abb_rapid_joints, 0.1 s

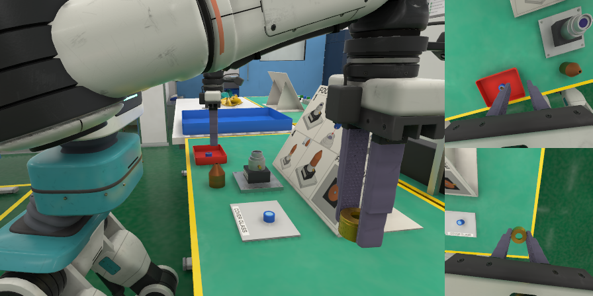R joints 105 53 -89 77 -84 105 -159, 517 -370 957, 0 0 -100, 7 -100 0, 39. L joints 104 67 -91 131 102 -96 64, 332 259 888, 0 0 -100, 0 -100 0, 46. Torso joints 257. Base. Camera 361 -658 1139, 0 96 -29, 100 0 -1
T_ROB_R: MoveAbsJ [105.3,52.6,-88.6,76.9,-83.8,105.1,-159.1], vmax, fine, tool0;
T_ROB_R: g_MoveTo 38.5;
T_ROB_L: MoveAbsJ [103.9,67.0,-90.8,130.8,102.0,-95.7,64.1], vmax, fine, tool0;
T_ROB_L: g_MoveTo 45.5;
Set_torso [256.5];
Set_base [0.0,0.0,0.0];

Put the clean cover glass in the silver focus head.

T_ROB_R: MoveAbsJ [105.3,52.7,-88.6,76.8,-83.7,105.2,-159.1], vmax, fine, tool0;
T_ROB_R: g_MoveTo 24.9;
T_ROB_L: MoveAbsJ [103.7,56.0,-89.4,126.7,103.4,-94.9,71.1], vmax, fine, tool0;
Set_base [-0.1,0.0,0.0];
